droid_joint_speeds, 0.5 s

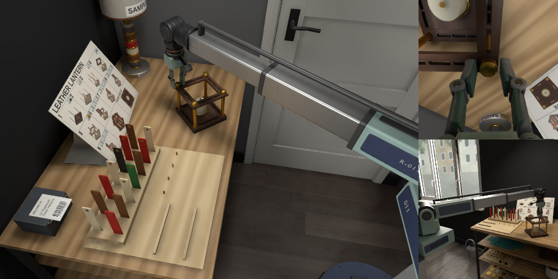R joints 30 92 267 267 0 -92 -167, 905 -502 160, 0 0 -100, 69 72 0, 31. Torso joints 626. Base. Camera 604 458 917, 12 -66 -74, -98 -19 1

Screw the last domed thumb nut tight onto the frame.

[0.00, 0.00, 0.000, 0.000, 0.00, 0.00, 0.00, 0.88, 0.000, 0.000, 0.000, 0.000]
